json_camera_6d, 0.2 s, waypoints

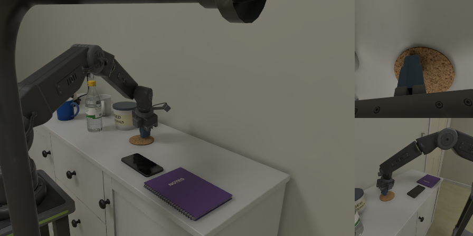R -130 63 1182, -4 82 57, 69 43 -58, 0. Camera 464, 3 -95 -32
{"arm": {"position": [-0.130, 0.063, 1.182], "rotation": [0.721, -0.375, 0.584, 0.692, 0.434, -0.576], "gripper": 0.000}}

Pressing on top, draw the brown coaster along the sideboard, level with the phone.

{"arm": {"position": [-0.144, 0.076, 1.172], "rotation": [0.721, -0.362, 0.591, 0.692, 0.427, -0.582], "gripper": 0.000}}
